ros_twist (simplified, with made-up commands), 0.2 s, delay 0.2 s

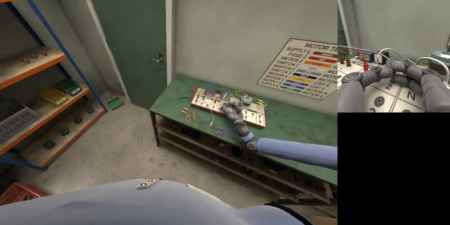R 828 -344 78, 98 20 -8, 19 -98 -6, 1, tips 0 -14 159, 15 4 160, -15 13 161. Base. Camera 127 7 755, 61 12 -79, 19 -98 0

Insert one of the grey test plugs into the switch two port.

twist: {linear: {x: -0.001, y: -0.003, z: 0.006}, angular: {x: 0.00, y: 0.00, z: 0.00}}
gripper: {position: 0.011}
thumb: {thumb_x: 0.000, thumb_y: -0.080, thumb_z: 0.030}
index: {index_x: 0.000, index_y: 0.097, index_z: 0.021}
middle: {middle_x: 0.000, middle_y: 0.073, middle_z: 0.021}
cmd_vel: {linear: {x: 0.000, y: 0.000}, angular: {z: 0.00}}
